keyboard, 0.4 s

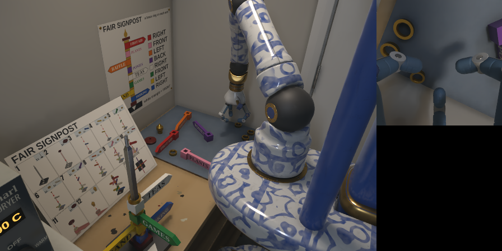R 197 632 1025, -2 100 0, -89 -2 45, 47, tips 0 -32 133, 27 16 132, -26 16 132. Base. Camera 715, 0 54 84, 100 -1 0

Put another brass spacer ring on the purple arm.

> d50 f5 s32 q5 l1
